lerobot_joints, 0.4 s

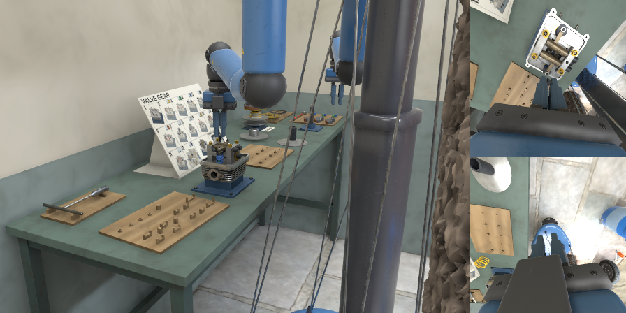R joints 53 -1 111 0 -110 1, 283 -488 218, 0 0 -100, -81 -58 0, 16. L joints -28 -8 113 -1 -105 155, 347 77 190, 0 1 -100, -80 -60 -1, 9. Torso joints 845. Base. Camera -498 917 484, 65 -70 -30, -73 -68 0
{"right_j1.pos": 53.4, "right_j2.pos": -1.1, "right_j3.pos": 111.4, "right_j4.pos": 0.0, "right_j5.pos": -110.5, "right_j6.pos": 0.9, "right_grip.pos": 17, "left_j1.pos": -27.9, "left_j2.pos": -8.2, "left_j3.pos": 113.5, "left_j4.pos": -0.6, "left_j5.pos": -105.5, "left_j6.pos": 154.9, "left_grip.pos": 9, "t1.pos": 845.0, "forward.pos": 0.0, "left.pos": 0.0, "turn_left.pos": 0.0}

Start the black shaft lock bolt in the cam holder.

{"right_j1.pos": 53.3, "right_j2.pos": -1.1, "right_j3.pos": 111.5, "right_j4.pos": 0.1, "right_j5.pos": -110.5, "right_j6.pos": 0.9, "right_grip.pos": 16, "left_j1.pos": -35.7, "left_j2.pos": -5.0, "left_j3.pos": 108.1, "left_j4.pos": 0.1, "left_j5.pos": -103.2, "left_j6.pos": 168.0, "left_grip.pos": 0, "t1.pos": 845.0, "forward.pos": 0.1, "left.pos": 0.0, "turn_left.pos": 0.0}
